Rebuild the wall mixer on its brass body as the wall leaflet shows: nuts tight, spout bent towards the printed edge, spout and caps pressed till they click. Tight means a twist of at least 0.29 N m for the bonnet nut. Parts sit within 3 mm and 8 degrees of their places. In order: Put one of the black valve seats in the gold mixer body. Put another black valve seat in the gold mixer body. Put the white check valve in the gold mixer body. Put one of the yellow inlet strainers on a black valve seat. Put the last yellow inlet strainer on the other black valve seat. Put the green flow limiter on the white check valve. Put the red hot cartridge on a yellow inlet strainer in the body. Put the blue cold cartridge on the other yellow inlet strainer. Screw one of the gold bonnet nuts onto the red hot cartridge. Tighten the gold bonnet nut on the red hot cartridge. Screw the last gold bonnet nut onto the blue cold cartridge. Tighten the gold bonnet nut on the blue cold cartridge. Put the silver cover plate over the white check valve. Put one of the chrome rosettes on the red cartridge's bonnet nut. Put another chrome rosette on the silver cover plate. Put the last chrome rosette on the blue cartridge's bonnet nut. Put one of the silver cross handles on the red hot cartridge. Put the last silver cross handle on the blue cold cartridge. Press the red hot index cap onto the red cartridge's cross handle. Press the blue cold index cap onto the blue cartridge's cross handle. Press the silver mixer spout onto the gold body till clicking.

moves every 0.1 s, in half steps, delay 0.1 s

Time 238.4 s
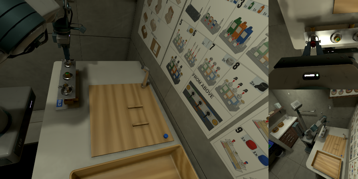C544 R432609401500600500529500404018e447534316

hold
hold
R500506500e508508500
R500512500
R500516500
R500516498
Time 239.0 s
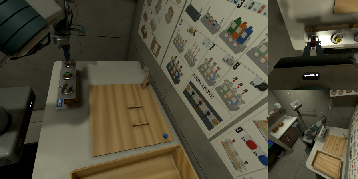C544 R432611401500600501529501404018e448535316

R500516498
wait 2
R500512498
R500506498
R500502498
R500496498
hold
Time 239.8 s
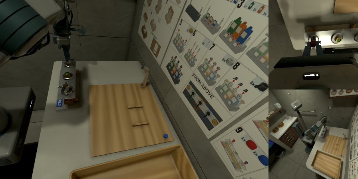C544 R432611401500600501529501404018e448535316

hold
R500498498
R500500498500500500511
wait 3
R500496500
R502480500
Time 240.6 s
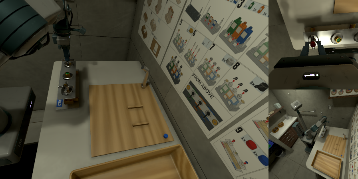C544 R432610401500600501529501404029e448535316

R506466496
R529466481e501500472
R558478462e508508454
R584498445500502498500e512516438
R599514436e515524433
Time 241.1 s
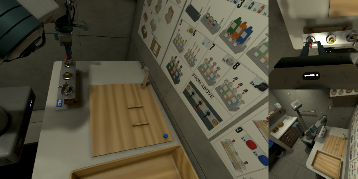C544 R441604396500600501528501404029e448535307

R605522430500502496500e515528431
R607522430500502496503e513528434
R605520430500502496500e510528440
R605522432500502496500e508530446
R603524432500502496500e508532450
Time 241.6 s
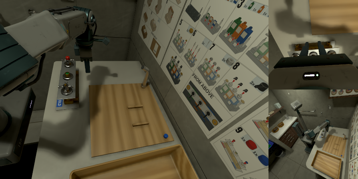C544 R468609378503600501527501404032e452543290

R603522432500502496500e510532456
R605522430500504496500e510532460
R607522430500504496500e509534466
R605522430500502496500e511534470
R605520432500502496500e513534476
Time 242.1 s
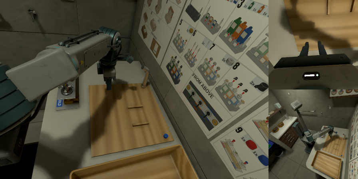C544 R496615360506600502524501403032e455552280

R605522432500502496500e515536483
R605522432500502496500e516538489
R605522432500502494500e520538495
R605522432500502494503e522538501
R605522432e524540509
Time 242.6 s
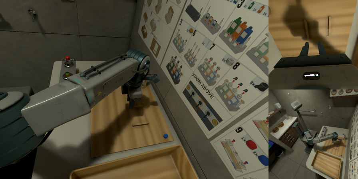C544 R524620342509600503523501403032e459563277

R605520434500502496500e527542517
R603520436e529544525
R600520438500502494500e531544531
R590518445
R574512455498502496500
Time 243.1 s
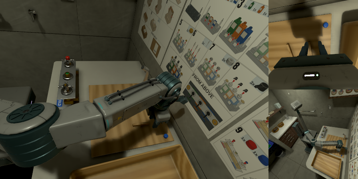C544 R551626324512599503521501402035e467574284

R555508468
R539506479500502496500
R520502491
hold
hold
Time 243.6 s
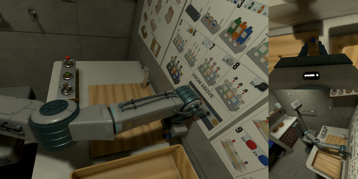C544 R562628317514599503520500402035e471579291

hold
hold
hold
R506514500
R510528500502500500500
R508534502
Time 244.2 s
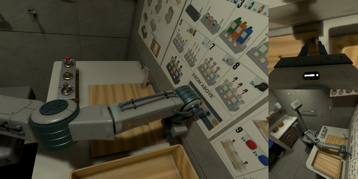C544 R563631318514599504520501402035e471581292

R504528500
R500522500
R500516500
hold
hold
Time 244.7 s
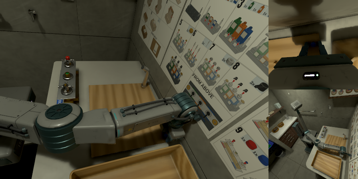C544 R564636318514599504520501402035e472583291

R500500500500500500475
hold
hold
hold
hold
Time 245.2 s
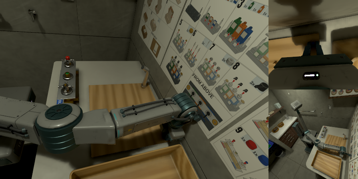C544 R564636318514599504520501402018e472583291

hold
R498484500
R492466504
R464462511500498500500
R433470519
R407474524502498500500
R393472532
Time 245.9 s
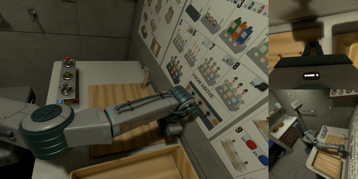C544 R551628322514599504521501402018e465573279

R385472536502498502500
R383470535
R383472535500498502500e450456454
R383472535500496502500e451458462
R385472536502496502500e451456470
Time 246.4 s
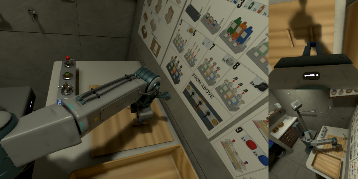C544 R524622330514599504523501403018e452560266

R385470536e451452476
R383470535502498500500e453456482
R383470535e453456486
R385470536500498502500e454458492
R385470536500496502500e458460496
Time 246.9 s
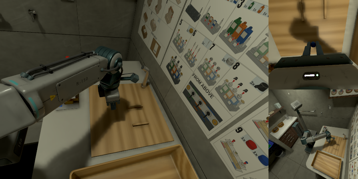C544 R493614338515599505525501403018e439548261

R384470538e460464498
R382470537502498502500e460464500
R385470536502498502500e464468503
R389472534e468470507
R403476530500498502500e476474509
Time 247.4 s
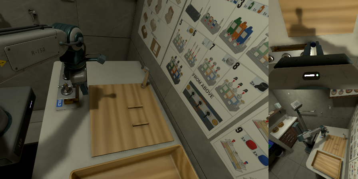C544 R463607347514599505527501404018e428538261

R419478527e482480509
R441484520502498502500
R459490514
R480494507
R492496504
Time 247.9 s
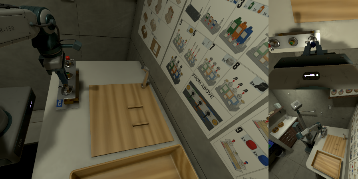C544 R446603352514599505528501404018e425534263

hold
hold
R500514502498500500500
R498526504
R498528504e508498508
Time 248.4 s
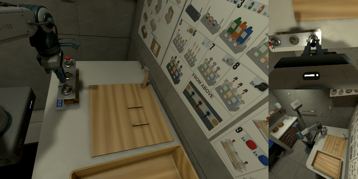C544 R446605353513599504528501404018e425534265

R500520500e508502504
R500514498e504502502
R500510500e502500502
Re502500502
hold
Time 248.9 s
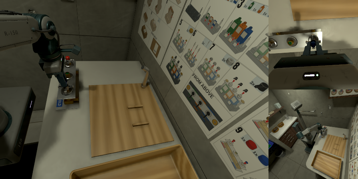C544 R446609353513599504528500404018e426534265

hold
R500506500
R500514500
R500518500
R500524500498500500500
hold
